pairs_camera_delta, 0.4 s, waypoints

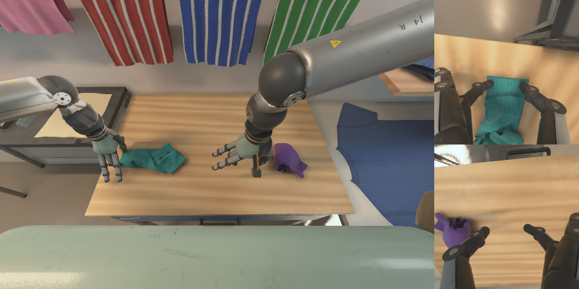R 96 56 518, 0 53 85, -100 0 0, 60, tips 0 -40 145, 23 102 129, 0 38 146, -23 102 129. L -377 48 648, 0 55 84, -4 -83 55, 45, tips 0 32 145, 23 -98 133, 0 -31 147, -23 -99 132. Base. Head 0 57. Camera 1391, 0 -54 -84

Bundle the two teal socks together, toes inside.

R: position x=+0 y=+0 z=+1 rotation rx=-0.1 ry=+0.6 rz=+0.6 grip=+1 thumb thumb_x=+0 thumb_y=+0 thumb_z=+0 index index_x=+0 index_y=+0 index_z=+0 middle middle_x=+0 middle_y=+0 middle_z=+0 ring ring_x=+0 ring_y=-1 ring_z=+0 | L: position x=+0 y=+2 z=+3 rotation rx=-0.3 ry=+0.3 rz=+0.4 grip=-9 thumb thumb_x=+0 thumb_y=-5 thumb_z=-1 index index_x=+0 index_y=-5 index_z=-5 middle middle_x=+0 middle_y=+8 middle_z=-2 ring ring_x=+0 ring_y=-4 ring_z=-3 | base forward=+0 left=+0 turn_left=+0.0 | head pan=+0.0 tilt=-0.1
